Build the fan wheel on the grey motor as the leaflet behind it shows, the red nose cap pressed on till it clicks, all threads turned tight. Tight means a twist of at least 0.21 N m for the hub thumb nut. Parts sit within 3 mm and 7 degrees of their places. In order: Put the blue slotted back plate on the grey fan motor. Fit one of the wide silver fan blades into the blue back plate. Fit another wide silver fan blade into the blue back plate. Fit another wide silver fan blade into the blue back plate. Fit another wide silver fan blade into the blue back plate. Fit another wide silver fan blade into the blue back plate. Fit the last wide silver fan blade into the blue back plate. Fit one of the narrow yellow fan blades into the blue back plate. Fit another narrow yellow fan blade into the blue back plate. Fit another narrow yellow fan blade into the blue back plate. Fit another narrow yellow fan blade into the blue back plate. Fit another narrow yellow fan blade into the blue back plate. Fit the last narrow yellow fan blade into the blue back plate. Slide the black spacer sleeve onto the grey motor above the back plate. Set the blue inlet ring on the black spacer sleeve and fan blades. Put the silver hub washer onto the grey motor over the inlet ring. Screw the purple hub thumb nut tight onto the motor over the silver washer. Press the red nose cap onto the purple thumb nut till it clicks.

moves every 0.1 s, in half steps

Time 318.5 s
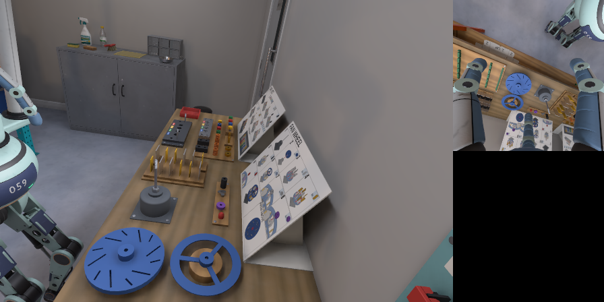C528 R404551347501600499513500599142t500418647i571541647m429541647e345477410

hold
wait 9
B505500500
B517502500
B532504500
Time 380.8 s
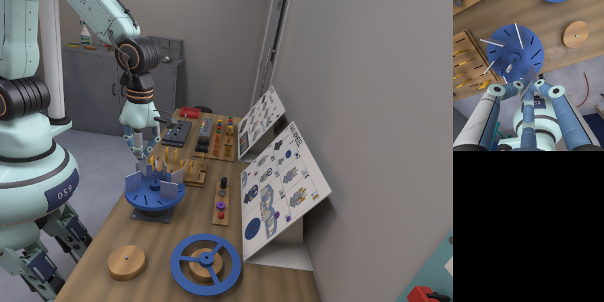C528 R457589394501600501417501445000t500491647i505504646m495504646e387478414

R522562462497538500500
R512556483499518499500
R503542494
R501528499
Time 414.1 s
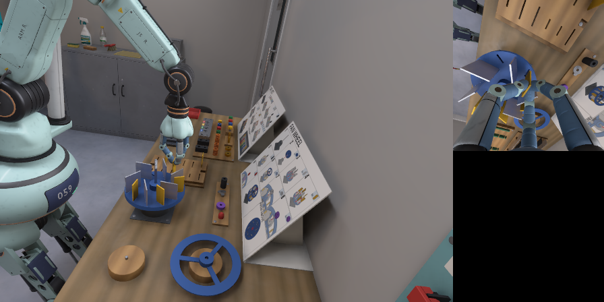C528 R475603420501600500599499488000t500492646i505505646m495505645e407486418

R499508499
R500508500
R500510500
R500510500
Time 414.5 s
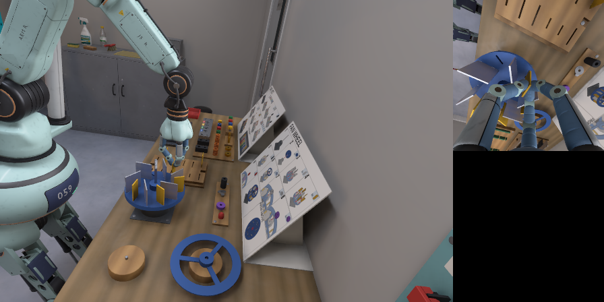C528 R475605420501600500599499487000t500492646i505505646m495505645e408486418

R500510500
R500510500
R500508500
R500506500
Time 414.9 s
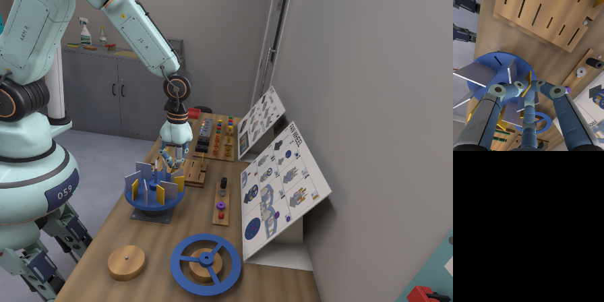C528 R475607420501600500599499487000t500492646i505505646m495505645e410487418

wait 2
R500500500t500516491i482488486m518488487
Rt500506497i493496496m506496496
Rt500499500i501500500m499500500
Rt500497500i503501500m497501500
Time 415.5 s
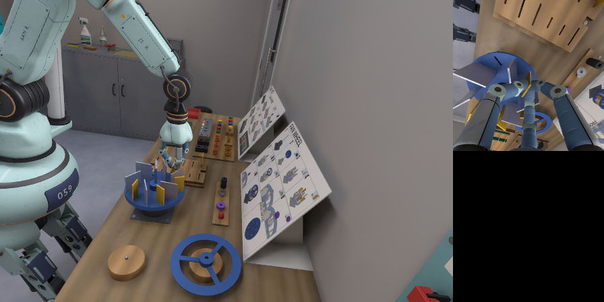C528 R474607420501600500599499487001t500491647i506506646m494506646e410487418

R503498503t500495500i504502500m496502500
R504496504t500492499i507503500m494502500
R503486503i507503500m494502501
R501474501t500496500i505501500m495501501
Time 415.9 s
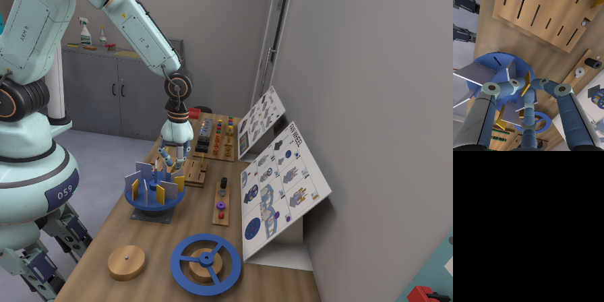C528 R475606420501600500599499487014t500483646i512508646m489508646e409487419

R497462506
R494456517t500501500
R486464544500498500500t500501500m499500500
R479480573500496500500
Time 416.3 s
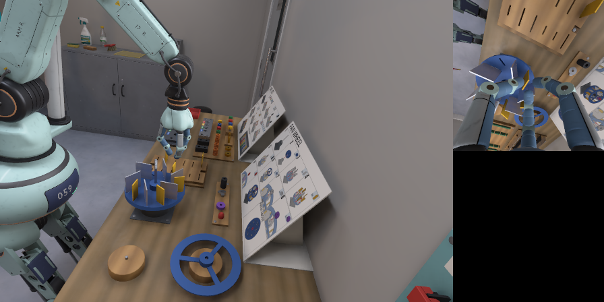C528 R474598423501600500599499488017t500482647i514508646m486508646e403484420

R471500597501494501500
R468514608501494501500
R468526608501494501500
R468534605501494501500
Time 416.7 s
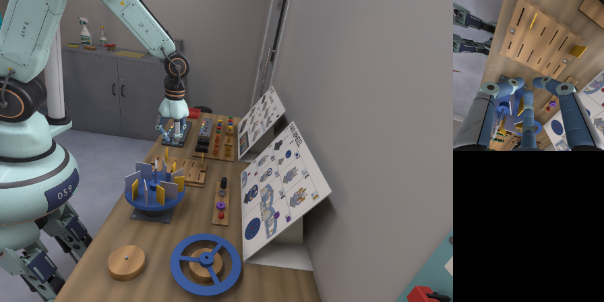C528 R467600447500600500600500493017t500483647i514508646m486508646e402483427

R468544603
R468554597503496500500
R477562577501494499500
R483566552
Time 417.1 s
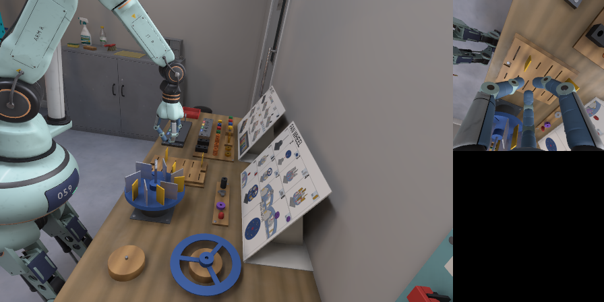C528 R460611468501600500600499496017t500483647i514508646m486508646e407487436

R489562527
R497550508
R500534500
R500522500
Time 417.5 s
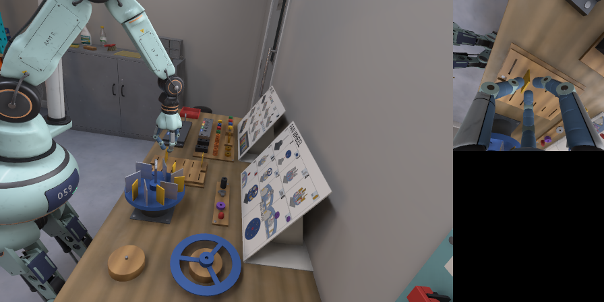C528 R459622471501600500600499497017t500483647i514508646m486508646e413492441

R500512500
hold
hold
hold
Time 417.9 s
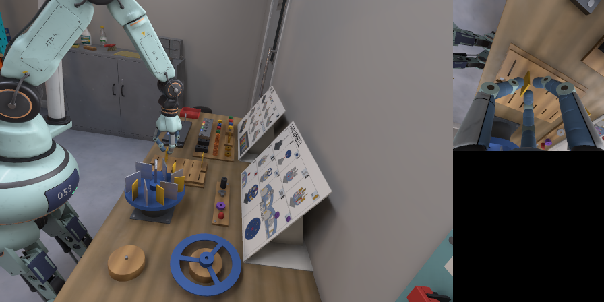C528 R459624471501600501600499497017t500483647i514508646m486508646e414493441

R499498499501498501500t500505500i497498500m504498500
hold
R499498499500498500500t500505500i496498500
Rt500505500i496498500m504498500
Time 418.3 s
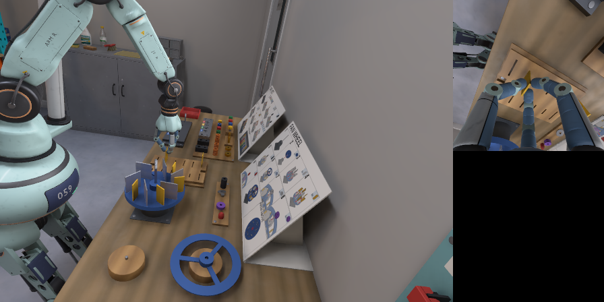C528 R459623471500600501600500498010t500488647i512507646m489507646e414492441

R500500500t500505500i496498500m504498500
Rt500503500i496498500m504498500
Rt500499500i496497500m499500500
Ri496496500
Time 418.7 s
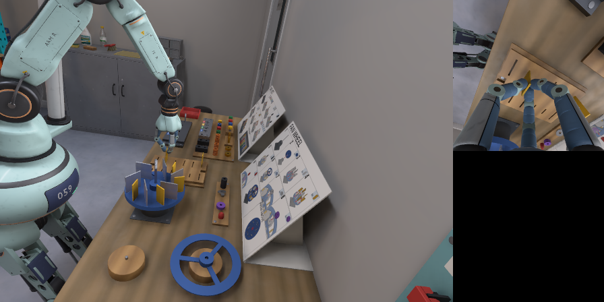C528 R459623471500600501600500498005t500489647i508506647m491506647e414492441

Ri495496499
R500498500t500510495i491494494m510493494
R500488500t500519490i483490487m520488487
R500474497t500525485i477486480m527484480
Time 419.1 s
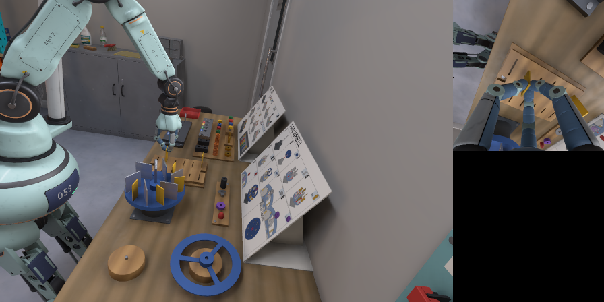C528 R459621471500600501600500498000t500491646i505504646m493505645e413492441

R500452489500494500500t500523486i478486481
R499434476500486500500t500521487i478485480
R497430448500472500500
R495434419500456500500
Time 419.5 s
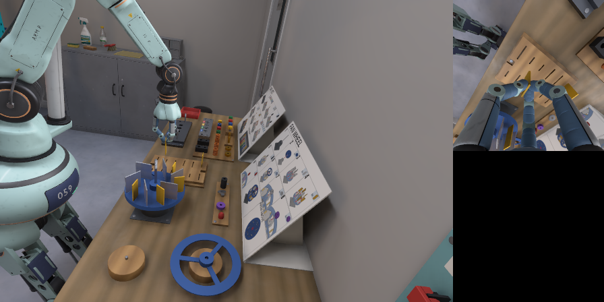C528 R458608462501600501599499514000t500491646i505504646m494504645e405486434

R495444402500446500500m523486482
R494454395497442500500
R494464392497440500500
R493476391499438501500
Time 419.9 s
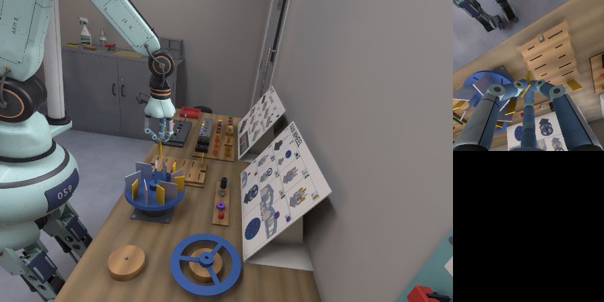C528 R457598439501600501583499555000t500491646i505504646m494505645e394480423

R492490399499444501500
R495502414497452500500
R497516439499466499500
R498528463497478500500
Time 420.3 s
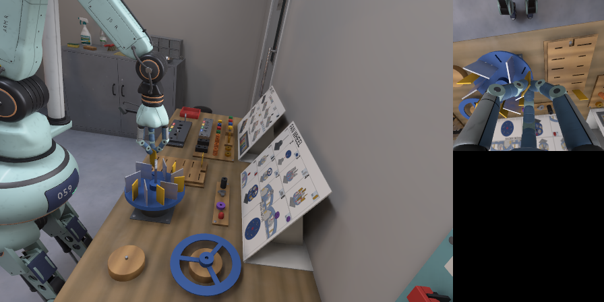C528 R456600423501600501562499578000t500491646i505504646m494505645e391479419

R500528483497490500500
R500520494
R500510500
hold
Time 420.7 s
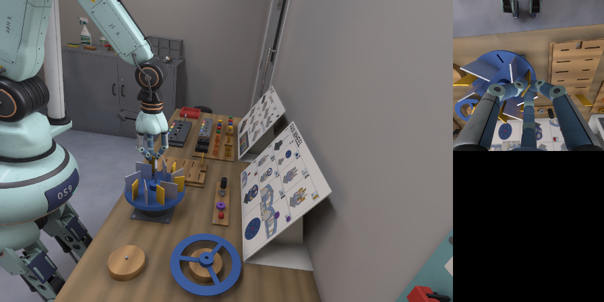C528 R456603422501600500560499580000t500491646i505504646m494505645e394480419

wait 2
R499502501
R497506500499502501500
R499508499
R500508500
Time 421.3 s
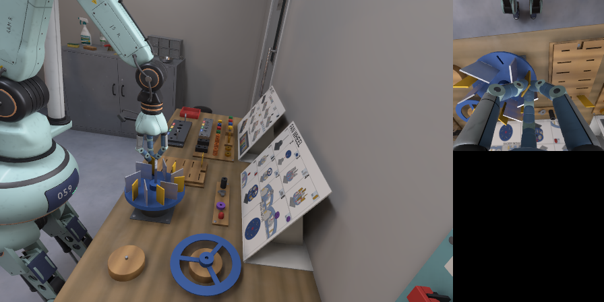C528 R456604422500600499561500580000t500491646i505504646m494505645e395480419

R500508500
R500510500
R500510500
R500510500
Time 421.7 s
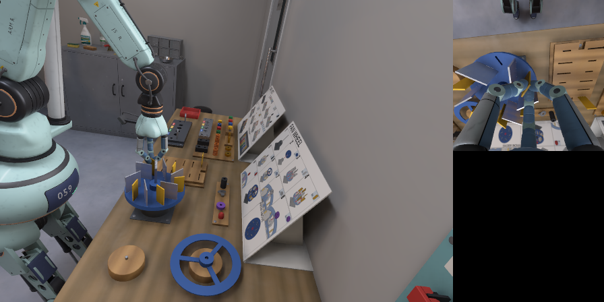C528 R456606422500600499561500580000t500491646i505504646m494505645e396481419

R500510500
R500508500
hold
R500500500
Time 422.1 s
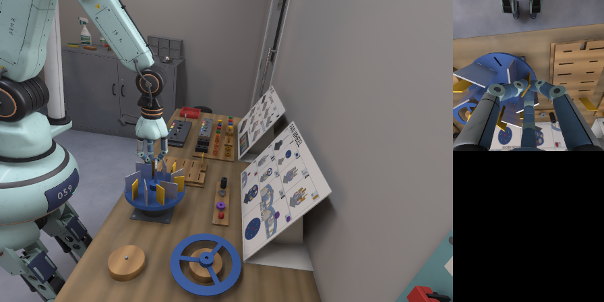C528 R456608422500600499561500580000t500491646i505504645m494505645e397481419

hold
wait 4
R500500500t500511494i488492491m512492492
R500498500t500501500i499500500m501500500
Rt500498500i502501500m498501500
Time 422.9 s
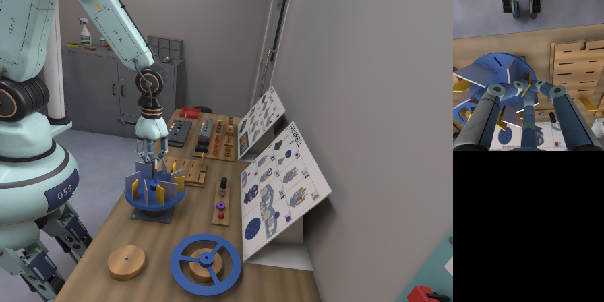C528 R456607422500600499561500580000t500490647i505505646m494505645e397481419

Rt500496500i503502500m496502500
R500498503t500493499i507503500m494502500
R498496504t500493499i507503500m494502500
R498486504t500496500m495502501
